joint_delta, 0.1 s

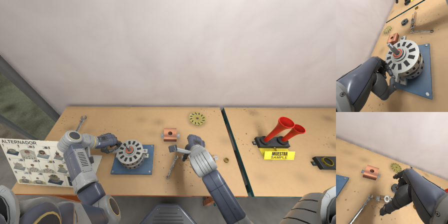R joints -31 -12 1 116 -23 -67 50, 401 -92 188, 13 17 -98, 96 -27 9, 69, tips 16 -11 123, 15 103 125, 7 43 74, -10 40 66, -21 39 60. L joints 10 12 27 85 32 -94 -87, 422 292 118, 1 0 -100, -60 80 -1, 0, tips 17 -36 107, 18 -56 109, 7 -45 63, -10 -43 56, -22 -41 51. Torso joints 803. Base. Head 0 50. Camera 111 1 810, 64 0 -77, 0 -100 0

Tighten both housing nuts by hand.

R500500500501500500500501t499499500i500503499m500500500r500500500l500501500 L500496499499499499496500t501478484i505522483m500500500r500500500l501501501 B500500500
